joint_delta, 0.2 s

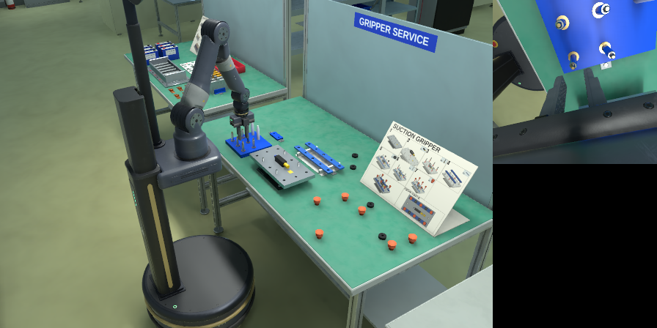R joints -18 37 117 -1 26 108, 360 99 105, 0 -1 -100, 100 1 0, 28. Torso joints 582. Base. Camera -440 -1590 1140, 36 76 -54, 89 -46 -5

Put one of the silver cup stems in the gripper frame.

R490516498508485503500 B500500500
